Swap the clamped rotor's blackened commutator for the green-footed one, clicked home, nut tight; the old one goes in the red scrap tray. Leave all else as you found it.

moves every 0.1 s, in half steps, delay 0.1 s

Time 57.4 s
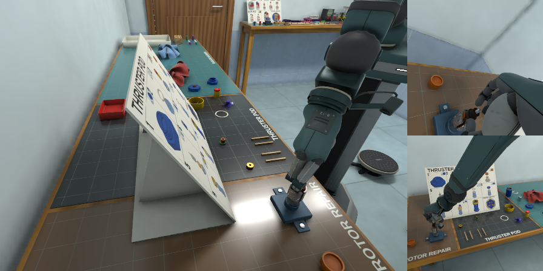C536 R549574314496600495436493423016t518525606i517569607m506544574e605458387

R500500500t500502500i500498500
Rt500505500i500495500
hold
Ri501495500
Rt500502500i501495500
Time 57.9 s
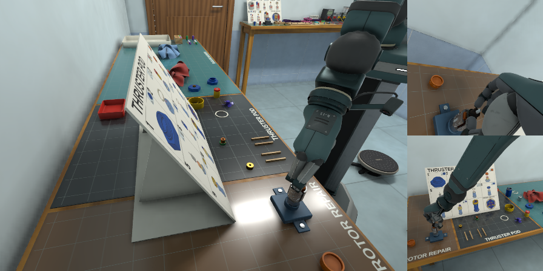C536 R549574314496600495436493423010t518529606i518564607m507544574e605458387

hold
Rt499497500i500495500
Ri500495500
Rt500500499i500499500
Rt501509497i501493496m500500499
Rt502519492i503485490m500500497
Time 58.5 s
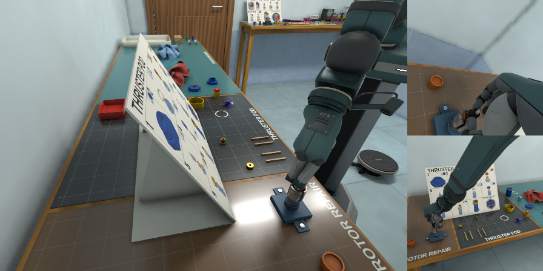C536 R549574314496600495436493423007t517529606i518559608m507544574e605458387

Rt503525486i505478483
Rm500500497
Rt503523487i505477483m500500497
Rt503523485i505476481m500500497
Rt503522486i505476482m500500497
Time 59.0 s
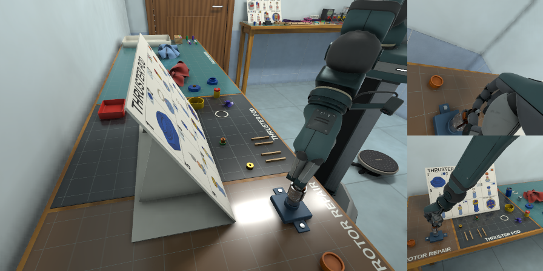C536 R549573314496600495436493423001t518535606i518559608m507544569e605458387

Rt504523484i506475480m500500497
Rm500500497
R500498500m500500497
R500490500m500500497
R500484500m500501498
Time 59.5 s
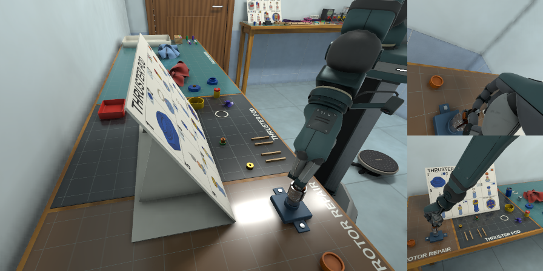C536 R549573314496600495436494423001t518535606i518559609m507544565e605458387

R500478500t503521484
R500472500t503523482i506475478m500501499
R501478502i506476479
R500490500t504522484i506477480
Rt504520486i505478482
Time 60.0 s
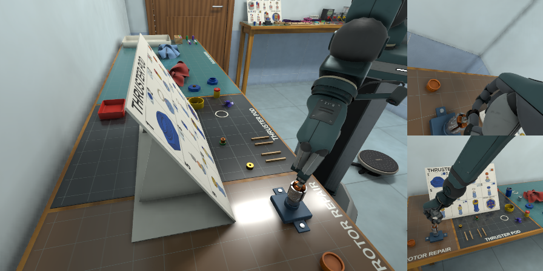C536 R549569314496600495436493423002t516535606i518558609m507545563e606456389

Rt504517489i504481486m500501498
Rt503513492i503485489
Rt503510493i502487491
Rt503507496i502491494m500500501
Rt503504497i499493495
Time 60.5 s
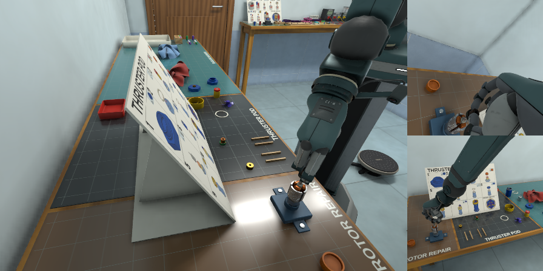C536 R549568314496600495436493423001t516535605i524557608m507546561e606455389

R500486500t502503499i495495496
R501464502t502505499i498495498
R512446518t500504499
R530436543t500502499
R540446556500502500500t499502502i500499502m500498512
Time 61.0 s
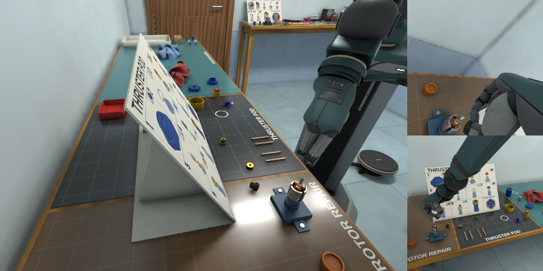C536 R551560317495600495436493423000t518539604i520551605m507546562e609451392

R526472538
Rt500503502
Rt500502500i500500501
Rt500502498i500498499m499500500
Rt500502498i500497498m500500497
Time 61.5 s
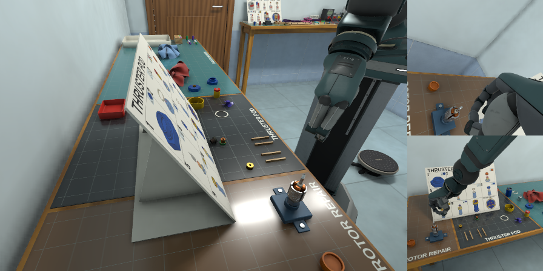C536 R555554323496600495435493424000t518540607i519552608m507544574e615444400

Ri500497498
Rm500500497
Rm500500497
hold
hold
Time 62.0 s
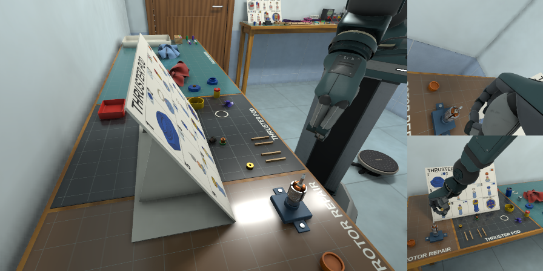C536 R555554323496600495435493424000t518540606i519551607m506544569e615444399

R491506512500504500500t500501499i500500499
R479514528500506500500t500495500i499506500m500500502
R463522545500510500500t499488500i498514500m500501503
R453530560500514500500t500487502i498515501m500501504
R446534568500518500500t500490502m500500502
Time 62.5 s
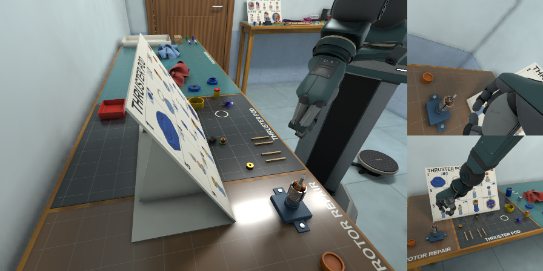C536 R549558330495600495431493428004t517533606i518560607m507544571e612444400

R443534570500518500500t500496500i499505500m500500502
R441534571500518500500m500499502
R442536573500518500500
R442534573501518502500
R443534575501518502500
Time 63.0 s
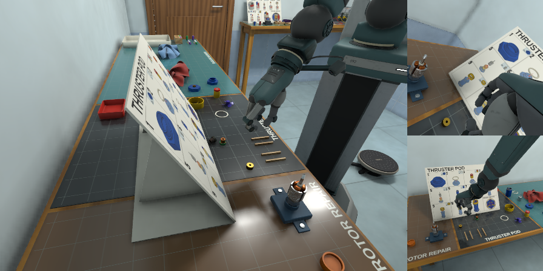C536 R534568349495600496419493441014t517527607i517568608m507543574e603448404

R443534575500518500500
R444536572500516500500
R449542565501514502500
R456548556501512502500
R472544536500508500500
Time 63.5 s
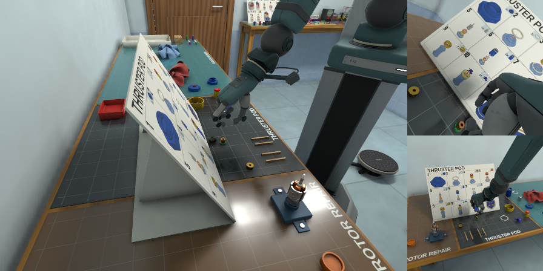C536 R520579367494600497411493454014t517526607i517568608m507543574e592454408

R488534516500504500500
R497520506
hold
hold
hold
R504506491500498500500
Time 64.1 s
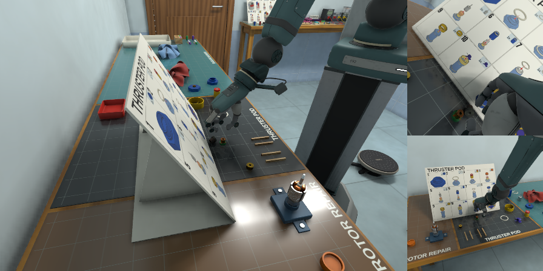C536 R517585371494600497410493457014t517526607i517568608m507543574e587460408

R505516484500496500500t500503499i500498499m500500499
R503522485t500501500i500499500m499500500
R502524492t500502499i500498499
R503524496t500504499i500496499m500500497
R502520499t501505498i501495498
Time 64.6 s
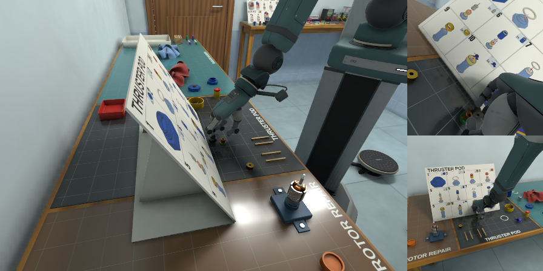C536 R518589368494600497411493455012t517528606i517567607m506543574e585463406

R500512500t500498501i500501501m500500501
Rt500497501i500502501m500500502
hold
Rt500503501i500496501m500500501
Rt500504500
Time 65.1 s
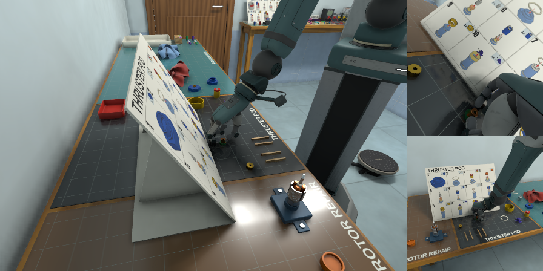C536 R518592368494600497411493455011t517528606i518566607m506543573e584465405

Rt500504500i500495500
Rt500503500i501495500
Ri501495500
Rt500502500i500495500
Rt500500499i500499500
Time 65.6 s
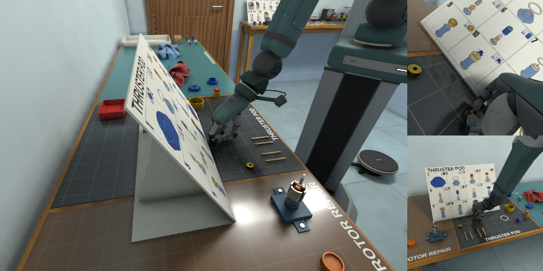C536 R518592368494600497411493455003t517533607i518559608m506543574e584465405

Ri500498498
Rt501503498i501496497m500500497
Rt501504498i501495497
Rm500500497
Rt500505498i501494498m500500497
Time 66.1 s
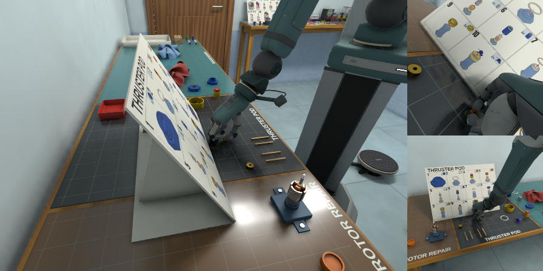C536 R518592368494600497411493455002t518533606i519557607m506543572e584465405

Rm500500497
Rm500500497
Rm500500497
R500498500
R500482500m500500497
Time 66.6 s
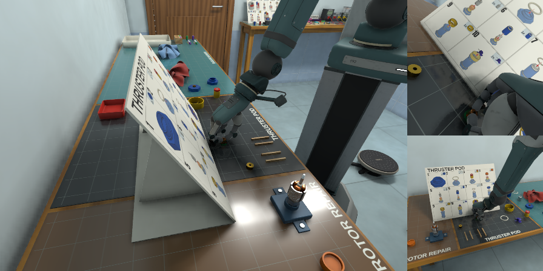C536 R518592368494600497411493455002t518534606i519557608m506543567e584465405

R501462497
R503436496500498500500
R505418493m500501498
R513412479500496500500
R523416462500492500500
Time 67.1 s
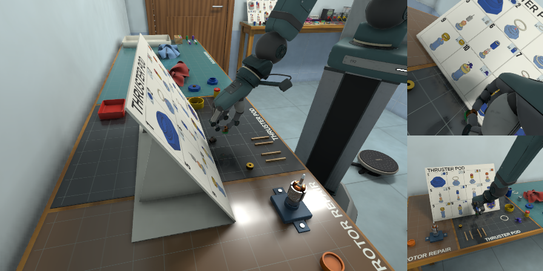C536 R518579367494600497411493454002t518534606i519557608m506543564e590456408

R533434443500488500500
R540454428502484499500
R544474419502482499500
R549488414500482500500
R552498412500482500500
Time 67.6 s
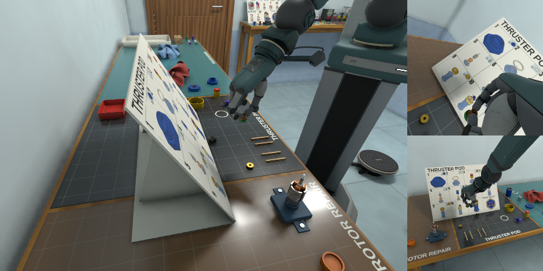C536 R527563351494600496418493443002t518534606i519557608m506544563e601448406

R551500410500482500500
R551500410500482500500
R552500412500482500500
R551500415500482500500
R548500421498484501500
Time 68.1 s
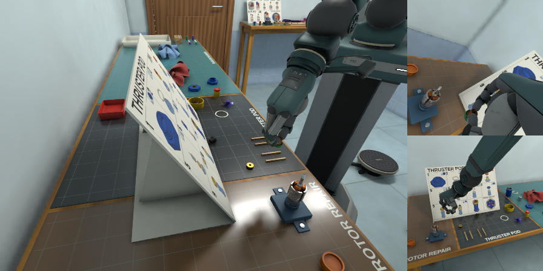C536 R541563328495600496429493430002t518534606i519557608m506544563e606450397

R534506442498490501500
R522512465499494498500
R511506483
R504502495
R502500499
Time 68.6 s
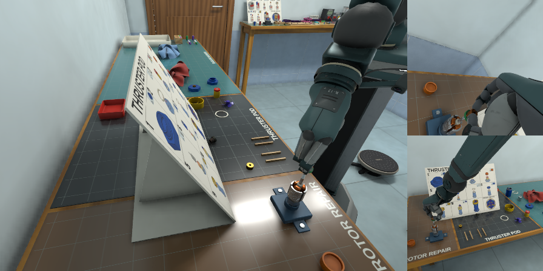C536 R549564314496600495436493424002t518534606i519557608m506544563e608453391

hold
R500502500t500507497i501492496m500501500
R497510499t501513493i503487492m500500501
R496518497t502517490i504483489
R496518497i504483488
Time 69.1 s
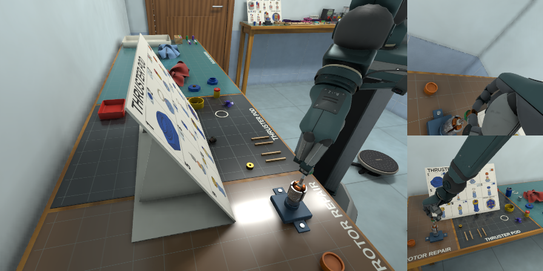C536 R549565314496600495436493424002t517534606i518557608m506545563e607454390

R499516498t502519489i504482488m500501499
R500510500
hold
hold
R500512500t502518490i504483489
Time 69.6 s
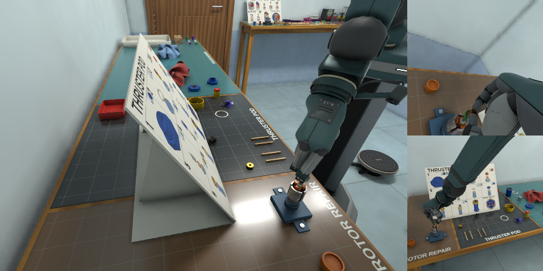C536 R548569314496600495436493424002t517534607i519557608m506545563e606456389

R500524500t502516491i503485490
R500528500t502514492i503486491
R500524500t502513493i503487492
R500522500t501512493
R501530502t501512494i502488493
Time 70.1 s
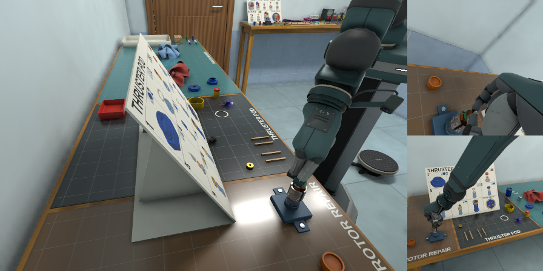C536 R548573314496600494436493424002t517534606i518557608m506545563e605458387

R500538500
R502534499t502511495i501488494
R502534499i495491496
hold
Rt504509497
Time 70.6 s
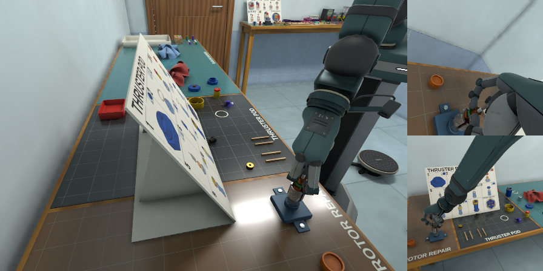C536 R549575314495600493436492424000t515535604i525555606m506545563e604460386

R492532502502500499500i499490496
hold
R490532503
R492530502
R492524502
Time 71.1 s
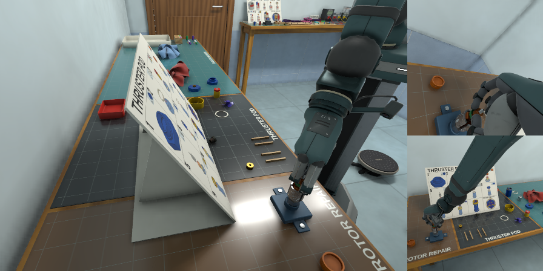C536 R549575314495600493436491424000t513536604i522556606m506545563e604460386

R492518502
R492510502
R492504502
R492498502502500499500
R494494501
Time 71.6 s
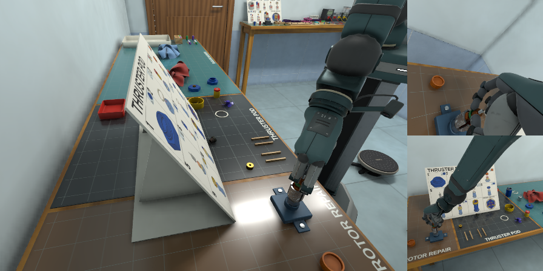C536 R549574314495600494436492423000t513536605i522556608m506545563e604459387

R494494501
hold
hold
R498500501500500500500t503509495
hold
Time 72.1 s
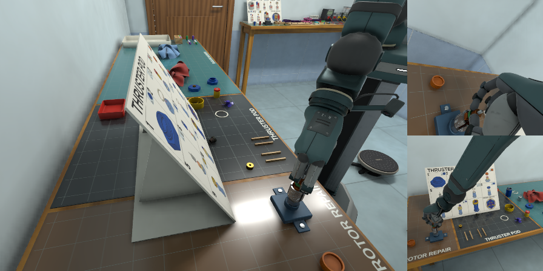C536 R549574314495600495436493423000t515535606i522556609m506545563e605459387

hold
hold
R500500500500500500500
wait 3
Rt502506497i499492495
Rt500502499i499498499
Rt500499500i500501500
Rt500496501i501504500
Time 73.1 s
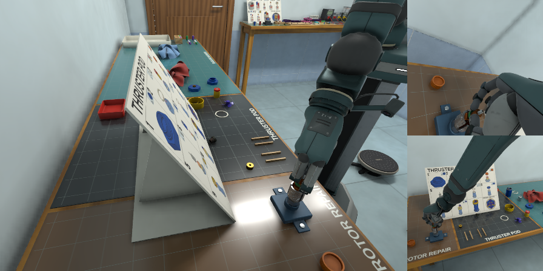C536 R549574313496600495437493423000t514535606i521556609m506545563e605459387

R498500501t500494501i501507500m500500501
Rt501488501i499513499m500499505
Rt502493501i497510500m500500506
Rt502497500i497506500m500500506
Ri497501500m500500506
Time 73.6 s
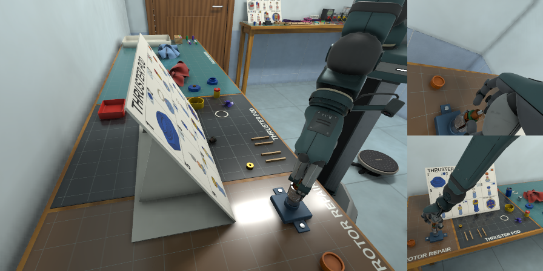C536 R549574313495600495437493423017t516525607i520568608m506545568e605459387

Rt501501499i498500499m500499505
R498496501i498500499m500499504
R495478503500502500500
R492460507
R486448524500504500500
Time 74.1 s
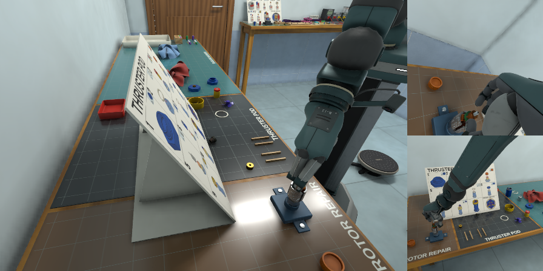C536 R548571314496600495436493423016t517526606i517569607m506544574e605458388

R476452543500508500500
R467472564500514500500
R459494579500516500500
R456508586500518500500
R455520584500518500500
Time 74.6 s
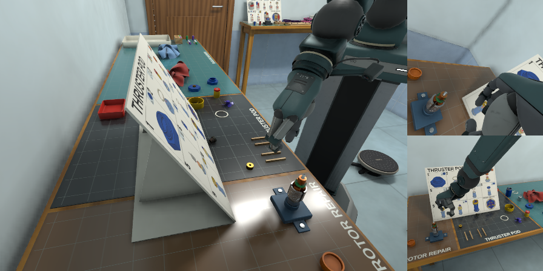C536 R540563329495600495428493431016t517526606i517569607m506544574e606450397

R461542574502514499500
R467564560502512499500
R478580539500508500500
R487580523
R494562510
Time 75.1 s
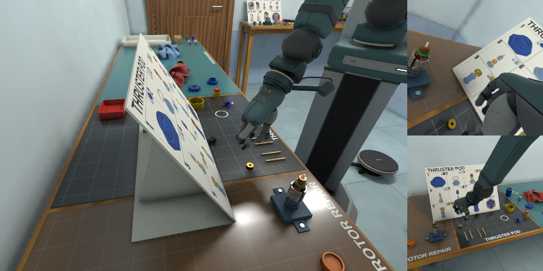C536 R532579345495600496421493440016t517526606i517569607m506544574e597455399

R496542505
R499520503500500500500
R501506502
hold
hold
R503506494
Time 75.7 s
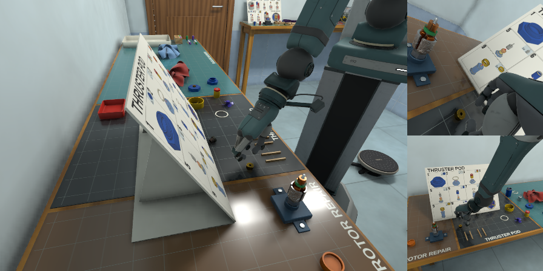C536 R532587346495600496421493440016t517526606i517569607m506544574e592461396

R508514489498498501500
R508522489
R505524493500498500500
R503524496
R501520497
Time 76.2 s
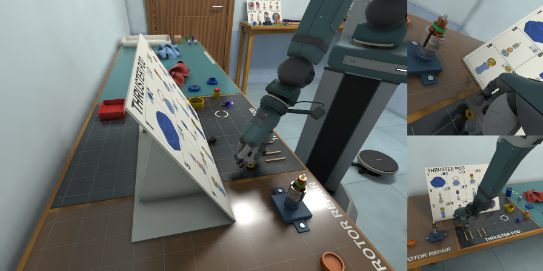C536 R533591344494600495421493439016t517526606i517569607m506544574e591464394

R502512499
hold
hold
Rt501505500i501495500
hold
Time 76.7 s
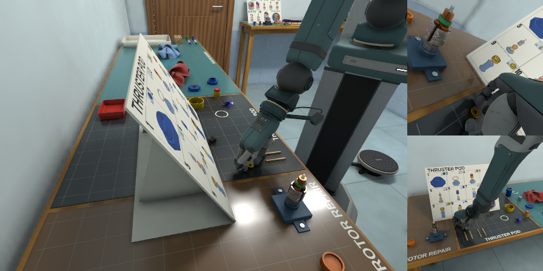C536 R533594343494600495421493439016t517526606i517569607m506544574e590466393

hold
Ri500495500
Rt500501500
Rt500501500i500495500
Rt500503500i501495500
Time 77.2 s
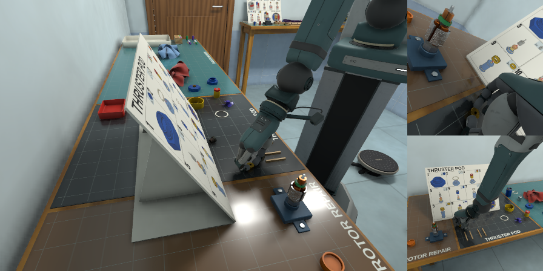C536 R533594343494600495421493439007t518531606i518561608m506544574e590466393

Rt500504500i500498500
Rt500501499i500499499
Rt500502498i500497498m500500498
Rt501504497i501495497m500500497
Rm500500497
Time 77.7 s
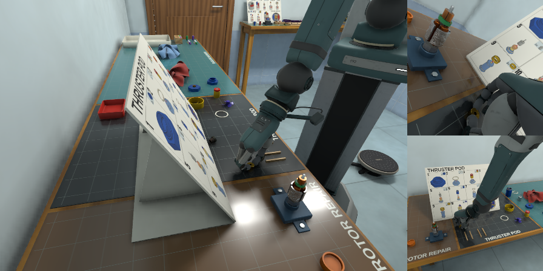C536 R533594343494600495421493439005t517532606i518560608m506544573e590466393

Rt500505498i501494498m500500497
Rt500505498m500500497
Rm500500497
R500498500i501494497m500500497
R500484500
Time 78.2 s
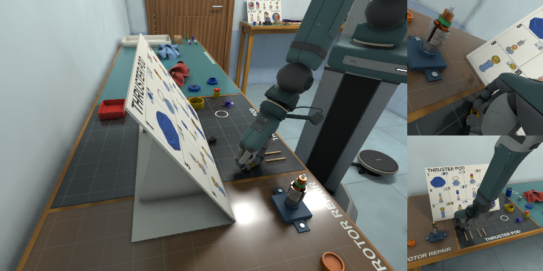C536 R533593343494600495421493439004t518532607i518559608m506544568e590466393

R500464500m500500497
R500440500
R501420497m500500497
R507412487500496500500
R513414477500494500500
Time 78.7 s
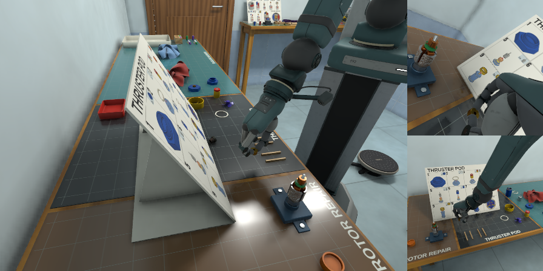C536 R533579343494600495422492438004t518532607i518559608m506544564e595458397

R521424459500492500500m500501499
R530440442500488500500
R539466426502484499500
R543486417502484499500
R543498417500484500500
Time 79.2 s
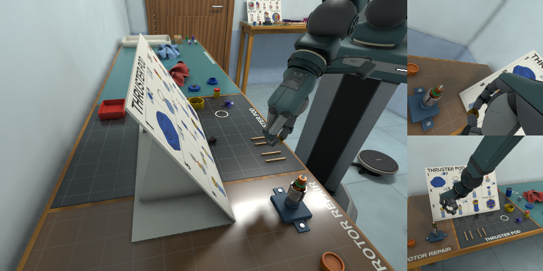C536 R541563328495600495429493430005t518532607i518559608m506545563e605450398

R541502425498486501500
R529512450500490500500
R515520473
R506514490
R503504496498500501500
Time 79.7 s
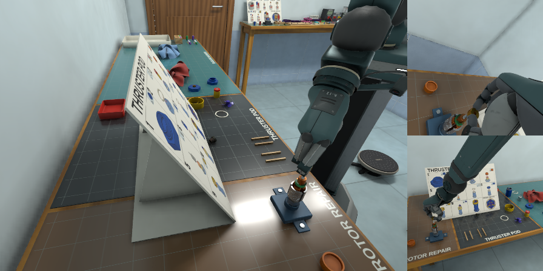C536 R548566314496600495436494423005t518532607i518559608m506545563e607454390

R502500499
hold
hold
hold
R500508500t501510495i502490494m500500501
R499516498t501516491i503484490
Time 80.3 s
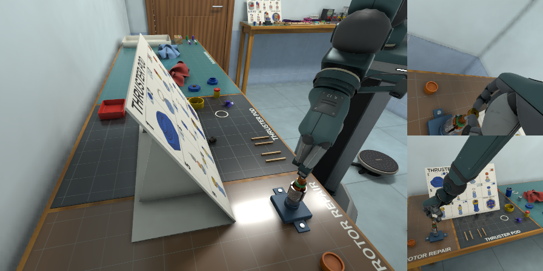C536 R549566314495600494436493423005t518532607i518559608m506545563e607454390

R499518498t502518490i504483489
R500516500i504482489m500500499
Rt502519490i503482489
Rt502519489
hold
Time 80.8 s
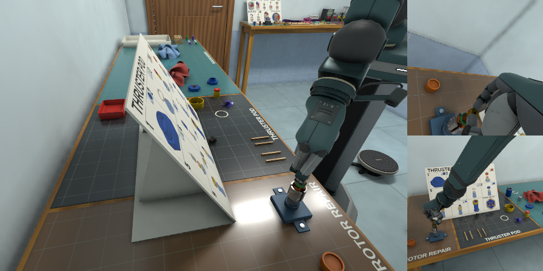C536 R548570314495600494436493423004t518533607i518559608m506545563e606456389

hold
Rt501510495i502490495
Rt500500501i500499500
Rt500498500i500502500
Rt500495501i499504500
Ri500504500
Rt500498500
Rt500500499i500502499m500499503
Rm500499507
R496500505m500498507
